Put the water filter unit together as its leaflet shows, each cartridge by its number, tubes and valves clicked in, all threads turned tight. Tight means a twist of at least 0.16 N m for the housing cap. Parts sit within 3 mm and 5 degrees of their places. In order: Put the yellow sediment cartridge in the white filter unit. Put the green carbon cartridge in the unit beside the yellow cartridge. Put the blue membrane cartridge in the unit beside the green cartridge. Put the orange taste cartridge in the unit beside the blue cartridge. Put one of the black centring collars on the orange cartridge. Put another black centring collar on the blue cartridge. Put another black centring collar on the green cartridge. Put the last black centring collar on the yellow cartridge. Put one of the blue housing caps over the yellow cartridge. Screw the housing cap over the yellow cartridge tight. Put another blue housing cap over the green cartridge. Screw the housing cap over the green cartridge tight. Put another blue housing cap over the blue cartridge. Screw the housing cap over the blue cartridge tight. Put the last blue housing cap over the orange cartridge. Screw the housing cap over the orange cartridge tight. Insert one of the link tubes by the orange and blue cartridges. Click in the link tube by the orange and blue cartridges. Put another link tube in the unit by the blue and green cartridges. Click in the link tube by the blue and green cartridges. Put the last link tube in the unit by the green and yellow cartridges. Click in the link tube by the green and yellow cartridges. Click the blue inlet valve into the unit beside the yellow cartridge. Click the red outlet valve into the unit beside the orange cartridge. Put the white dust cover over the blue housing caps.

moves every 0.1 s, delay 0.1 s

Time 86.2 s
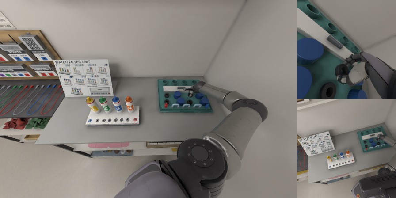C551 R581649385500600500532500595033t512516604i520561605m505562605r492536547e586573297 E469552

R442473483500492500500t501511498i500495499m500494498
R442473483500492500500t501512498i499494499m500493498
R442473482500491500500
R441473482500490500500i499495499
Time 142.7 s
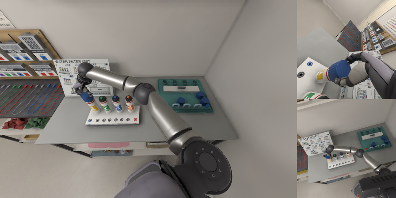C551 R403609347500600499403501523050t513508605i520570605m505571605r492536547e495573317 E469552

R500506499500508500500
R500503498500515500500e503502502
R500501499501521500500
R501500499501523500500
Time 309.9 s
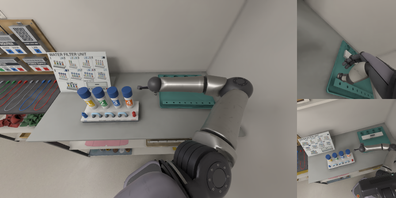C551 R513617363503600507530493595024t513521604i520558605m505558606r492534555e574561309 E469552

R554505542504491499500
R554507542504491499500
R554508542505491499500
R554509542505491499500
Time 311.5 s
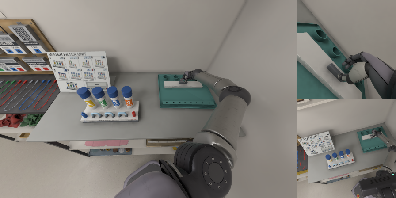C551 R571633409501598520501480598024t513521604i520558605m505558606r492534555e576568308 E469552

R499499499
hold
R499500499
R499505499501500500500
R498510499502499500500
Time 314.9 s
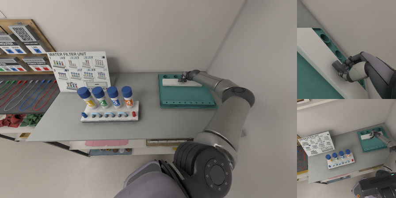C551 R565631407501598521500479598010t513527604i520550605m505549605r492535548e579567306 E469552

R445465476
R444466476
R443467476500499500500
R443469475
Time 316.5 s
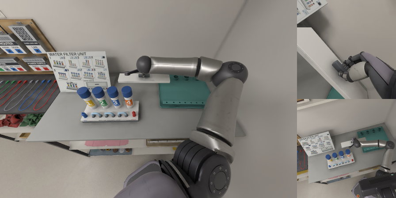C551 R487592373500598521498479598010t513527604i520550605m505550605r492536547e559546315 E469552

R439482472e449480508
R438484472e447481505
R438486472500499501500e445484502
R437490472e443488499
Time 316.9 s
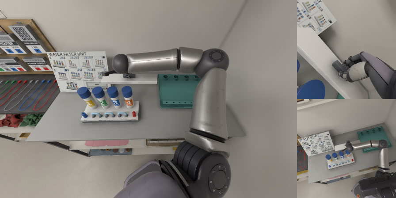C551 R467585364500598521498479598010t513527604i520550605m505550605r492536547e542539318 E469552

R438493472e442492496
R441499473500499500500e444496494
R447504475e448500493
R460509481e460504495
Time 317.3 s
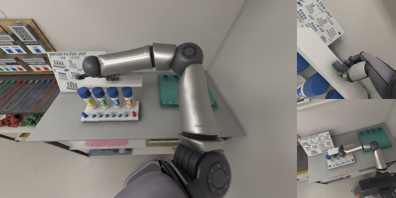C551 R445583354499598521497479598010t513527604i520550605m505550605r492536547e522535317 E469552

R473512487
R486509493
hold
R498501498
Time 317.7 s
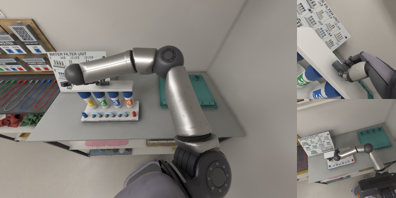C551 R434587349500598521497479598010t513527604i520550605m505550605r492536547e511537315 E469552

hold
hold
hold
Rt502512496
hold
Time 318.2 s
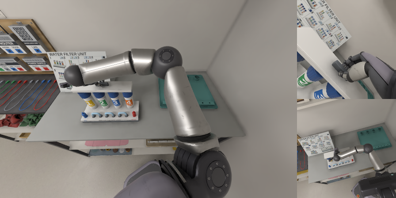C551 R434588349499598521497479598010t513527604i520550605m505550605r492536547e510537315 E469552

R501498498
hold
hold
hold
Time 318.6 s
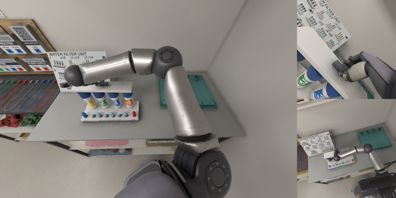C551 R434587349499598521497479598010t513527604i520550605m505550605r492536547e511537315 E469552

R500499499
R500501499499499500500
R500503498498499499500
R500505498497498499500
R500506498496498499500
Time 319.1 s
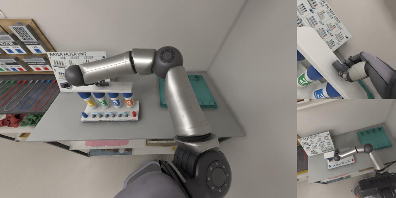C551 R434588349499598520496480598010t513527604i520550605m505550605r492536547e511537316 E469552

R500506498
R500506498498499500500
R500506499
R500506499
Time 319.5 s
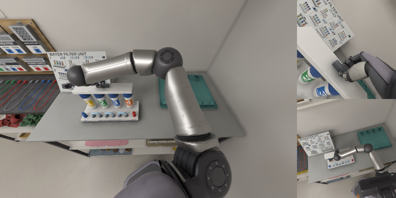C551 R434590348500599516494484599010t514527604i520550605m505550605r492536547e511538316 E469552

R500505499
R500505499
R500506499
R500506498
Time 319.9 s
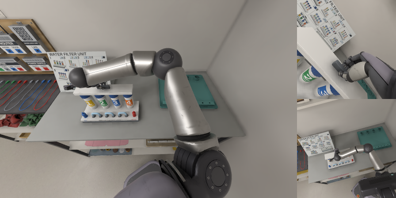C551 R434593349500599516494484599010t514527604i520550605m505550605r492536547e511539316 E469552

hold
R500501499
R500500499
hold
hold
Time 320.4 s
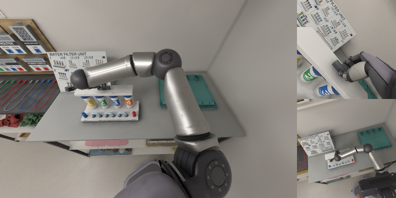C551 R434594349500599516494484599011t513527604i520550606m505550606r492536547e511539317 E469552

Rt500506498i500497499m500497499
Rt500501500i500499500m500499500
Rt500499500i500501500m500501500
Rt500497500i500503500m500503500
Rt500496500i500504500m500504500
Rt500494500i500507500m500507500r500499502
Rt500496500i500505500r500499504
Rr500499504
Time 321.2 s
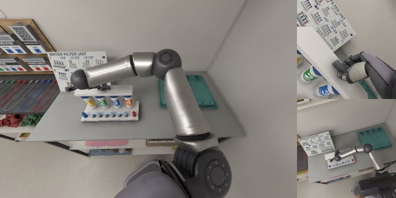C551 R434595348500599516494484599021t513522605i520556606m505555606r492535548e511539317 E469552

Rt499500500r500499505
Rr500499504
R500496499r500500504
R500488499r500500502
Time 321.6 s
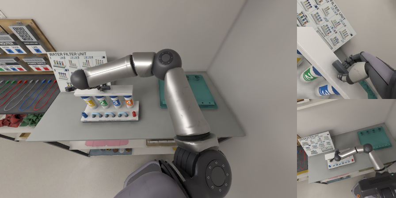C551 R434594348500599516494484599024t513521605i520557606m505558606r492534554e511539317 E469552

R500481498t500493500i500507500m500507500
R501478497t500485500i500515500m500515500e504494498
R505479493t500483500i500517500m500517500
R512482487
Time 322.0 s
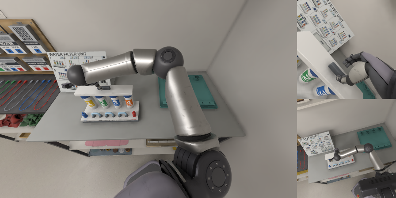C551 R434589348500599516494484599042t512513605i520567606m505567606r492534555e511537316 E469552

R520483480
R528482472
R532482468e530487497
R532482468e530488496
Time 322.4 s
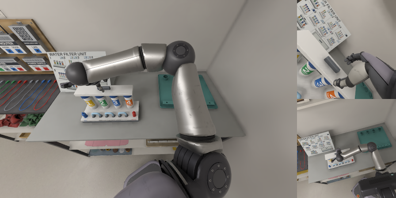C551 R442583341499599516494484598060t512503605i520575606m505576606r492534555e518533315 E469552

R527484472e525491496
R521486478e519492496
R514490484
R507494491
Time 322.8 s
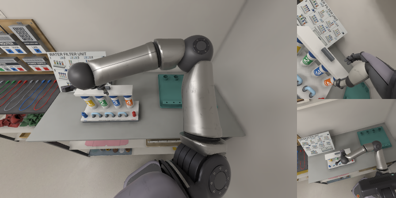C551 R451578333499599516494484598060t512503605i520575606m505576606r492534555e527530314 E469552

hold
hold
hold
hold
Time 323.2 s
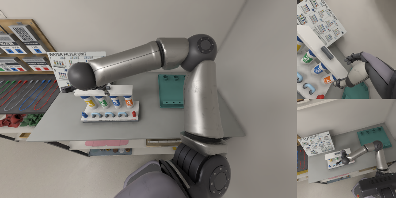C551 R452577331500599516494484599060t512503605i520575606m505576606r492534555e529529314 E469552

hold
R499500499
hold
hold
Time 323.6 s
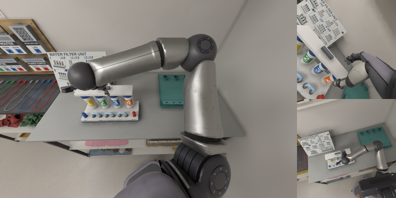C551 R452577331500599516494484599060t512503605i520575606m505576606r492534555e528529314 E469552

hold
hold
hold
hold
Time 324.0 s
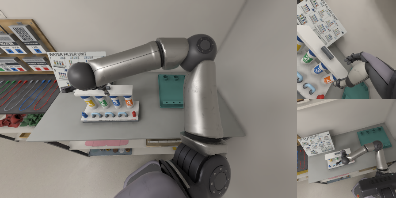C551 R452577331500599516494484599060t512503605i520575606m505576606r492534555e528529314 E469552

done
